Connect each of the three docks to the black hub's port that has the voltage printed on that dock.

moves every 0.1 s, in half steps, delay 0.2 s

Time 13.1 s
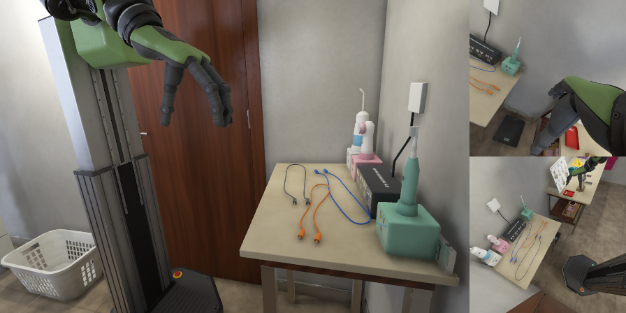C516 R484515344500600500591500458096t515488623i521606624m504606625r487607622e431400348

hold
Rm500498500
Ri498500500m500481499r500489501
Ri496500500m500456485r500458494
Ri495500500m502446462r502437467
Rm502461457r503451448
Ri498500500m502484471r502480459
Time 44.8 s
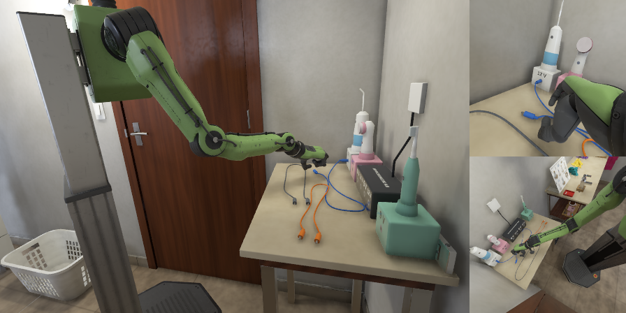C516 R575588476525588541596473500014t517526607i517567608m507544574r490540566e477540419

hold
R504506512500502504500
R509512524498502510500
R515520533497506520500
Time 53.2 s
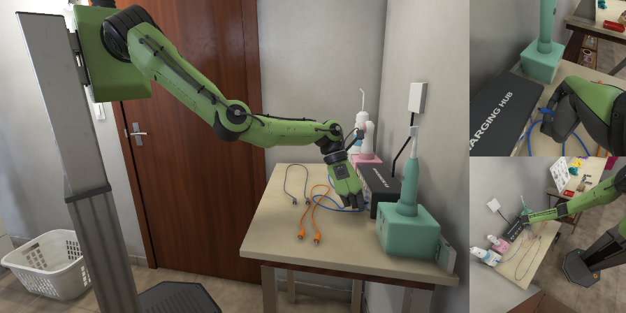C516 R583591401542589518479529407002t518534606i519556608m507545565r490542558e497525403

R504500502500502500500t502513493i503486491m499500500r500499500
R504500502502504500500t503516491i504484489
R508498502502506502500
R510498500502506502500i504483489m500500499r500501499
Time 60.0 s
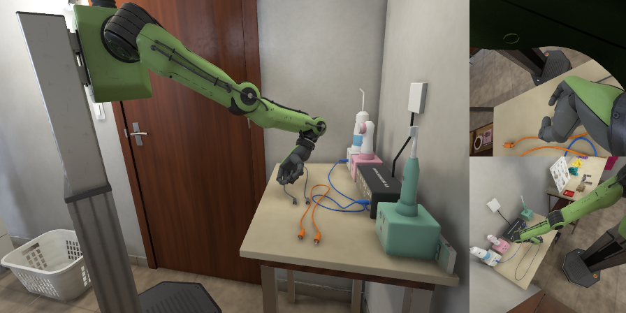C516 R539581426483550415437561548014t517526607i517568608m506543574r490540566e505513435

hold
B500500496
B500500485
B500500470
R500500496 B500500454
B500500443
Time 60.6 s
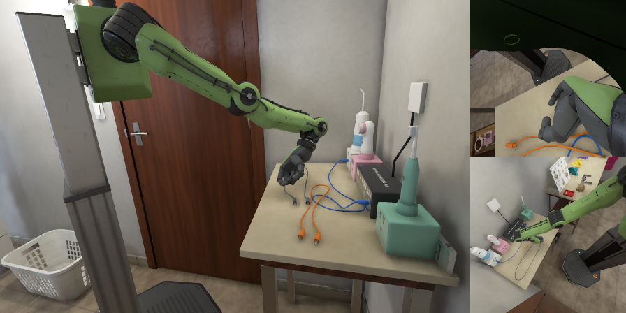C516 R538581423481550416438561550014t517526607i517568608m506543574r490540566e505513433

R502500496 B500500435
B500500431
B500500430
R498500501 B500500434
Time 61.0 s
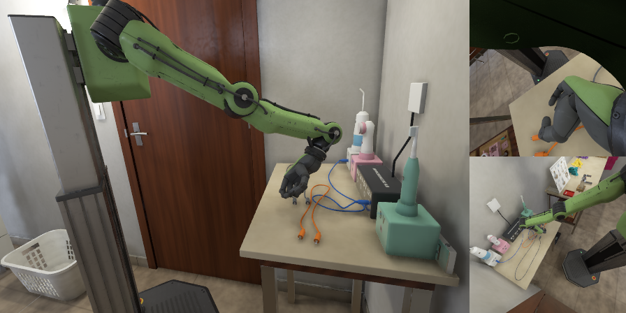C516 R534581398466550420448561560014t517526607i517568608m506543574r490540566e503513416

B500500441
B500500452
B500500467
R502498504 B500500483
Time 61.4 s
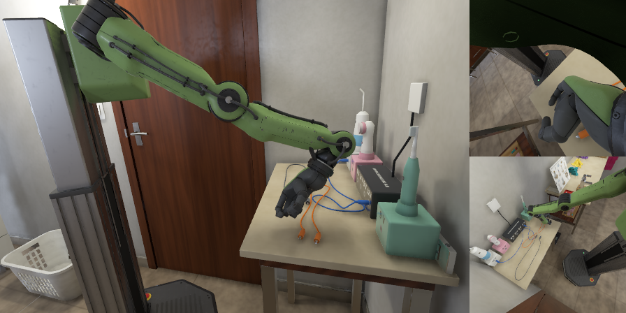C516 R523581372451550428461561569014t517526607i517568608m506543574r490540566e496513396

B504500496
R501500506 B516500502
R502502504 B532500505
B545500507
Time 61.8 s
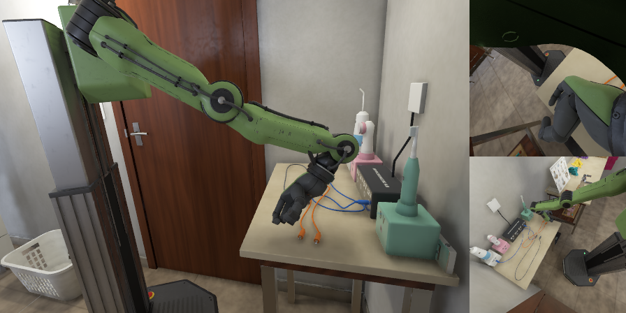C516 R521581367448550431464561571014t517526607i517568608m506543574r490540566e494513390

B551501508
B550501508
B542500505
B527500502
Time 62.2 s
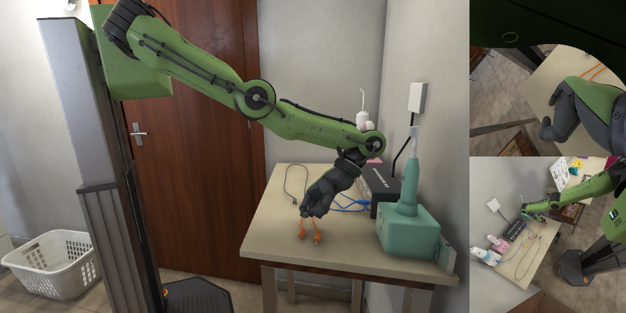C516 R542581374450550430462561570014t517526607i517568608m506543574r490540566e512513395

B511500501
hold
hold
hold
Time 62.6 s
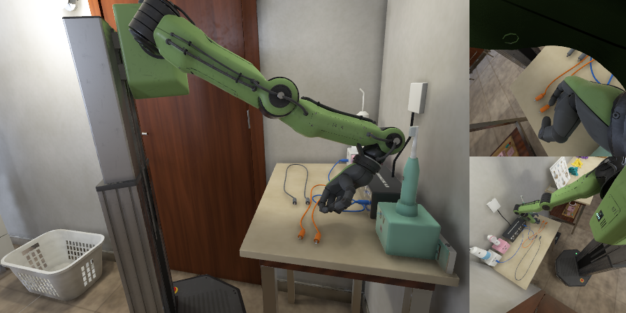C516 R552581377450550429462561570014t517526607i517568608m506543574r490540566e525513398

hold
hold
hold
hold
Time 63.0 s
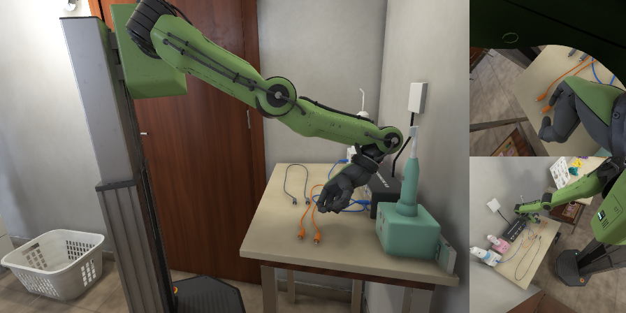C516 R552581377450550429462561570014t517526607i517568608m506543574r490540566e524513398

R499498503505494502500
R500500504512486505500
R499500507521476512500
R498500510531468514500
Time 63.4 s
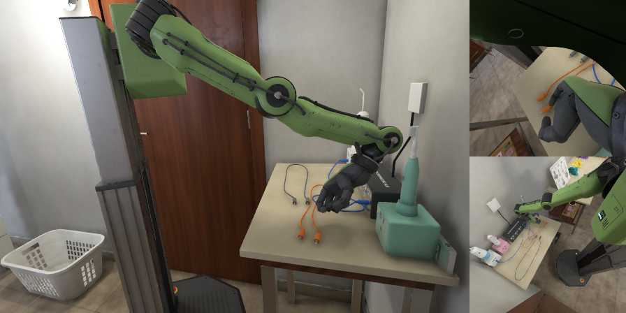C516 R552581377452552429459558570014t517526607i517568608m506543574r490540566e524513398

R498498510540458518500
R496500511547452519500
R498506510552450519500
R499510512554448518500
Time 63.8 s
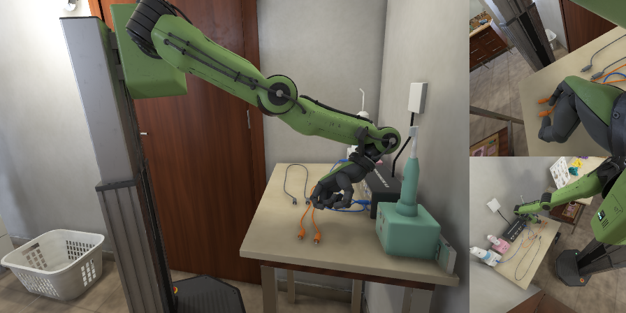C516 R552581379464564433435534568014t517526607i517568608m506543574r490540566e525512400

R501514511554448516500
R498520510554448514500
R497520508547454510500
R493522508538464510500
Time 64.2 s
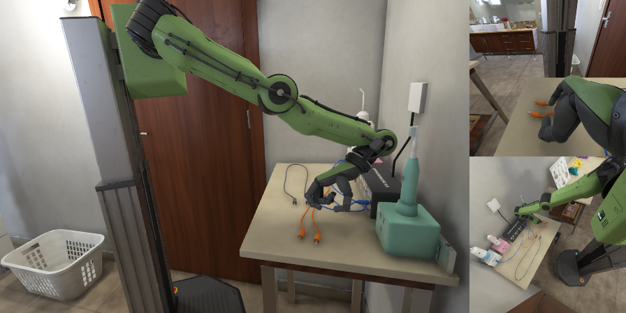C516 R552585382477584452410501544014t517526607i517568608m506543574r490540566e526511401

R495524507524476504500
R498524505512486497500
R499516503
R500506500
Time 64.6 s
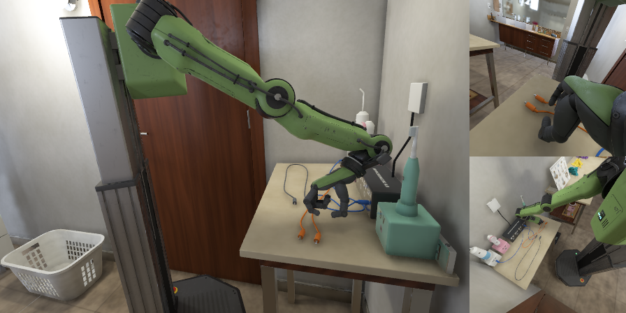C516 R551590384483593468403489520014t517526607i517568608m506543574r490540566e524514402

R500500500500500500500
hold
hold
R492504488498502501500
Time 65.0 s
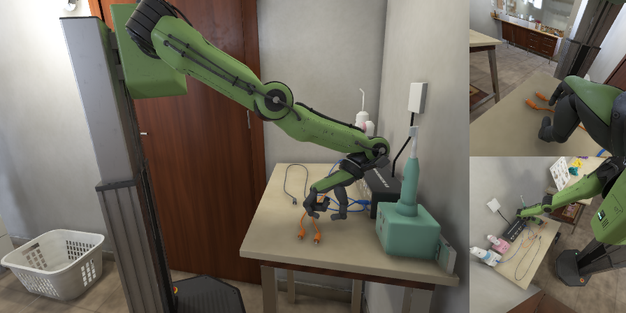C516 R552592384484594469402490518014t517526607i517568608m506543574r490540566e523515402

R481508476495502504500
R473514464495502504500
R472518460495502503500
R479522470495502498500
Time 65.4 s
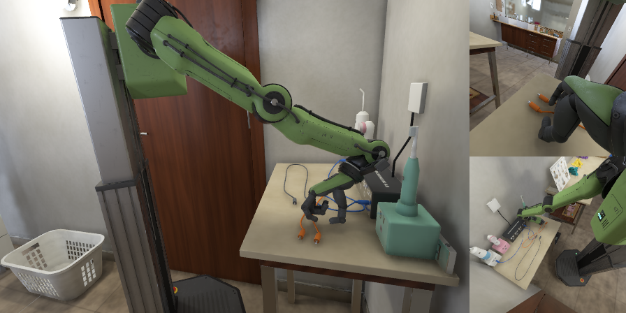C516 R549593381482593467403488519014t517526607i517568608m506543574r490540566e522516400

R488522484496500495500
R497516495499498494500
R505512497499496494500
R508510498498498492500
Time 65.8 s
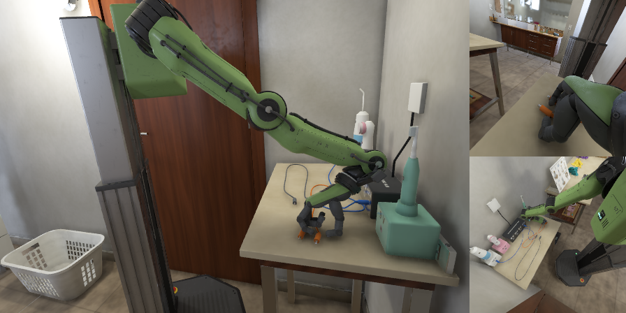C516 R545597375483592464403490520014t517526607i517568608m506543574r490540566e518520397

R506508499499498494500
R503506501
hold
Rt500499500
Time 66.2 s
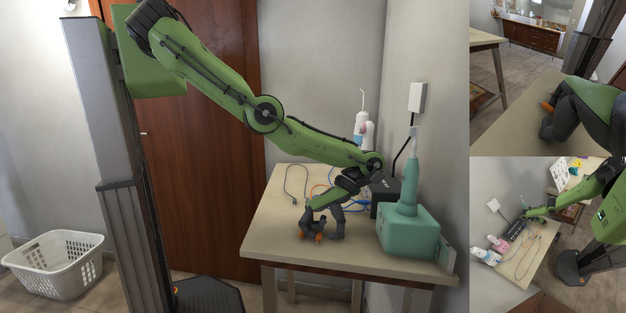C516 R547599375488593464402495519014t517527606i517568608m506543574r490540566e516522397

R501502502500500500500
hold
R500500500
Rt499498501
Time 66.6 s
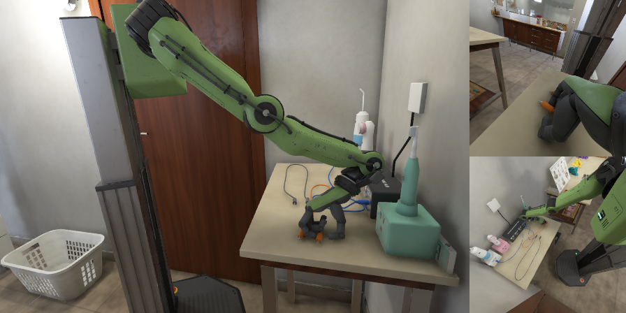C516 R547599375489593464402495519014t518527606i517568608m506543574r490540566e517522397

Rt500503501i501495500
hold
Rt500503500i501495500
Rt499503500i500495500
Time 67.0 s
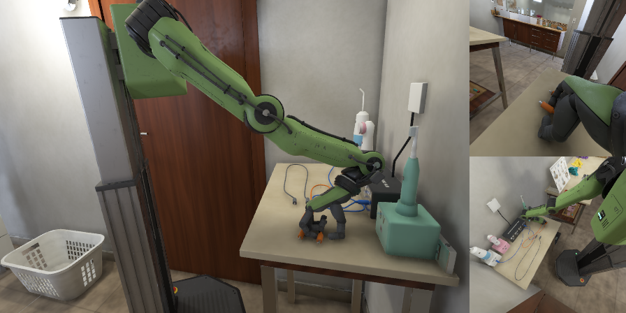C516 R547599375489593464402495519012t518528606i518565608m506543574r490540566e517522397

Ri500495500
Rt500502500i501495500
Rt500503500i501495500
Rt500503500i500495500
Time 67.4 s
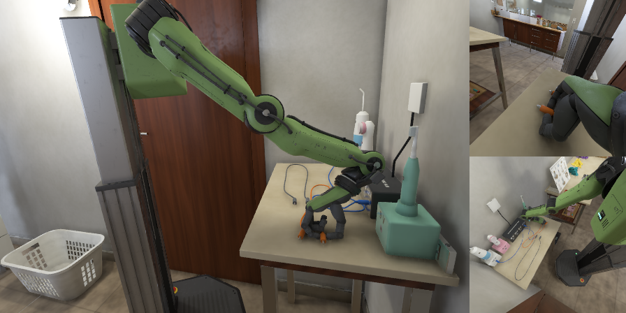C516 R547599375489593464402495519005t518531606i518560608m506543574r490540566e517522397

Rt500500499i500498499
Rt500503498i501496497m500500499r500500499
Rt500506497i501494496m500500497r500500497
Rt500504499i500496498
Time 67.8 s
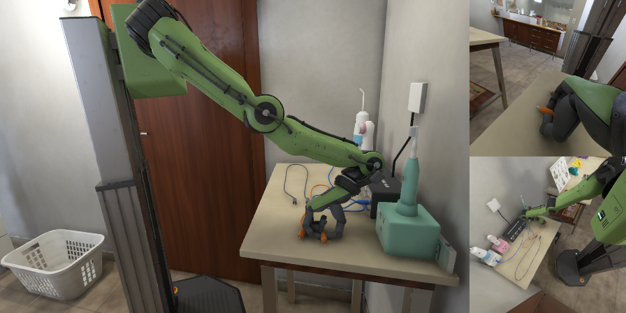C516 R547599375489593464402495519003t518532606i519557608m506543574r490540566e517522397

Rt500502500m500500497r500500497
Rm500500497r500500497
Rt500502499m500500497
Rm500500497r500501498
